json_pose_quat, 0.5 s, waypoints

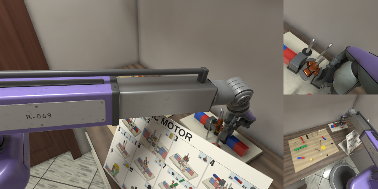R 810 -191 95, -11 4 -99, 99 -5 -12, 30, tips 15 21 122, 24 67 123, 6 67 123, -8 29 65, -16 31 57. Base. Camera 282 -422 584, 41 72 -57, 86 -51 -3
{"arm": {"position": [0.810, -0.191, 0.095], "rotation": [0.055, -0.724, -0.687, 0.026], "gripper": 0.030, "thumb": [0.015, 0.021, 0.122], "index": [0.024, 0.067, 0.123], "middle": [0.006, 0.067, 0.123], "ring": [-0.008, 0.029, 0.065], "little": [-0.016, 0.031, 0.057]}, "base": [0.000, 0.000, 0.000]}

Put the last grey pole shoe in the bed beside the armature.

{"arm": {"position": [0.812, -0.192, 0.087], "rotation": [0.070, -0.723, -0.687, 0.024], "gripper": 0.016, "thumb": [0.018, 0.052, 0.111], "index": [0.021, 0.049, 0.118], "middle": [0.005, 0.051, 0.117], "ring": [-0.008, 0.029, 0.063]}}
